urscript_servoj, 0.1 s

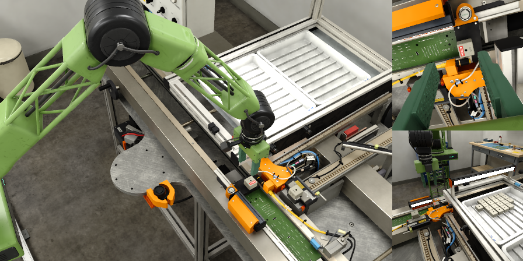R joints 14 43 97 0 39 -20, 873 -198 262, 1 -1 -100, -11 99 -1, 50. Torso joints 789. Base. Camera 344 -884 1380, 30 59 -74, 89 -45 0
servoj([0.2374, 0.7549, 1.6976, -0.0054, 0.6806, -0.3456])
rq_move(132)
set_torso([0.789])
set_base([0.000, 0.000, 0.0000])

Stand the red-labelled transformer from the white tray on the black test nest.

servoj([0.2467, 0.7267, 1.7096, -0.0060, 0.7015, -0.3544])
set_base([0.000, 0.000, 0.0001])
